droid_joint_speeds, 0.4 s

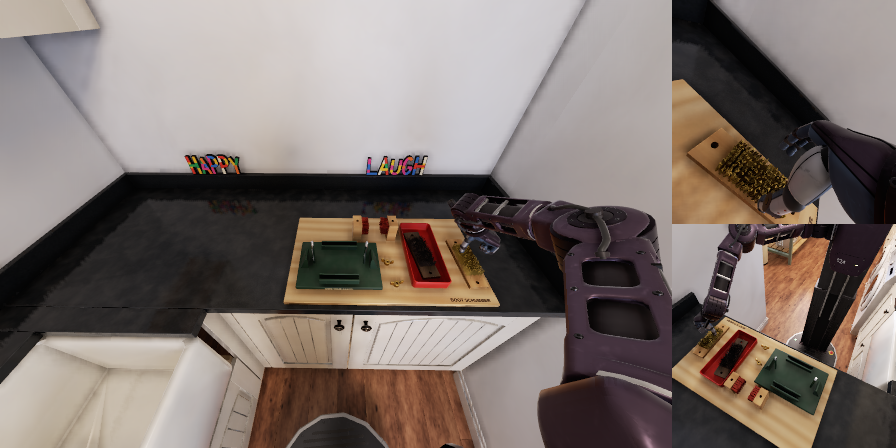R joints 92 47 -129 62 -108 70 -62, 537 -464 87, 0 0 -100, -3 -100 0, 60, tips 13 3 105, 20 75 106, 5 76 106, -8 34 55, -18 33 50. Torso joints 808. Camera 133 -9 623, 71 -5 -70, -7 -100 0

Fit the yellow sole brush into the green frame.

[-0.30, -0.17, 0.04, -0.34, 0.05, -0.15, 0.01, 0.18, 0.000, -0.005, 0.000, 0.000, 0.004, 0.000, 0.000, 0.004, 0.000, 0.000, 0.000, 0.000, 0.000, 0.000, 0.000, 0.000]
